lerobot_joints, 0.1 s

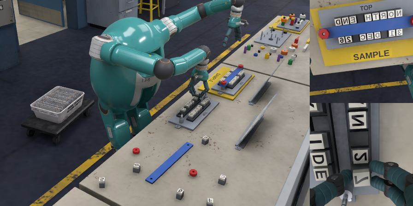R joints 100 7 -74 86 86 -89 -94, 334 162 59, -1 1 -100, -98 -21 1, 21, tips 0 -19 145, 12 18 147, -12 19 147. L joints -25 93 62 106 -76 114 -73, 276 517 248, 1 0 -100, 3 -100 0, 126, tips 0 75 145, 12 -74 147, -12 -74 147. Torso joints 471. Base. Camera 1284 -1199 954, -58 63 -51, 72 70 4
{"right_j1.pos": 99.7, "right_j2.pos": 7.4, "right_j3.pos": -73.7, "right_j4.pos": 85.6, "right_j5.pos": 85.7, "right_j6.pos": -89.2, "right_j7.pos": -94.4, "right_grip.pos": 17, "right_thumb_x.pos": 0.0, "right_thumb_y.pos": -19.5, "right_thumb_z.pos": 145.3, "right_index_x.pos": 11.5, "right_index_y.pos": 18.5, "right_index_z.pos": 147.3, "right_middle_x.pos": -11.5, "right_middle_y.pos": 18.9, "right_middle_z.pos": 146.8, "left_j1.pos": -24.8, "left_j2.pos": 93.3, "left_j3.pos": 62.1, "left_j4.pos": 106.4, "left_j5.pos": -76.1, "left_j6.pos": 113.7, "left_j7.pos": -72.6, "left_grip.pos": 100, "left_thumb_x.pos": 0.0, "left_thumb_y.pos": 75.1, "left_thumb_z.pos": 145.4, "left_index_x.pos": 11.5, "left_index_y.pos": -74.1, "left_index_z.pos": 146.5, "left_middle_x.pos": -11.5, "left_middle_y.pos": -74.1, "left_middle_z.pos": 146.5, "t1.pos": 470.7, "forward.pos": 0.0, "left.pos": 0.0, "turn_left.pos": 0.0}

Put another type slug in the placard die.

{"right_j1.pos": 99.3, "right_j2.pos": 7.0, "right_j3.pos": -74.0, "right_j4.pos": 84.9, "right_j5.pos": 85.6, "right_j6.pos": -89.1, "right_j7.pos": -93.3, "right_grip.pos": 5, "right_thumb_x.pos": 0.0, "right_thumb_y.pos": -10.3, "right_thumb_z.pos": 142.0, "right_index_x.pos": 11.5, "right_index_y.pos": 9.9, "right_index_z.pos": 144.9, "right_middle_x.pos": -11.5, "right_middle_y.pos": 11.5, "right_middle_z.pos": 144.7, "left_j1.pos": -24.7, "left_j2.pos": 93.3, "left_j3.pos": 62.1, "left_j4.pos": 106.4, "left_j5.pos": -76.1, "left_j6.pos": 113.7, "left_j7.pos": -72.6, "left_grip.pos": 100, "left_thumb_x.pos": 0.0, "left_thumb_y.pos": 75.2, "left_thumb_z.pos": 145.4, "left_index_x.pos": 11.5, "left_index_y.pos": -74.1, "left_index_z.pos": 146.5, "left_middle_x.pos": -11.5, "left_middle_y.pos": -74.1, "left_middle_z.pos": 146.5, "t1.pos": 470.6, "forward.pos": 0.1, "left.pos": -0.1, "turn_left.pos": 0.0}
